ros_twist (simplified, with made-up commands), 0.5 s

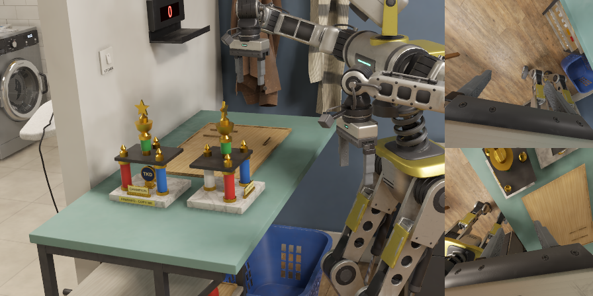R 380 -197 325, 0 0 -100, 62 -78 0, 62. L 308 350 229, 0 0 -100, 0 -100 0, 110. Base. Camera 937 1616 793, -23 -91 -34, -96 26 -5

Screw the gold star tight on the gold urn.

right_twist: {linear: {x: -0.058, y: -0.049, z: -0.006}, angular: {x: 0.00, y: 0.00, z: 0.07}}
right_gripper: {position: 0.062}
left_twist: {linear: {x: 0.000, y: 0.000, z: 0.000}, angular: {x: 0.00, y: 0.00, z: 0.00}}
left_gripper: {position: 0.110}
cmd_vel: {linear: {x: 0.000, y: 0.000}, angular: {z: 0.000}}
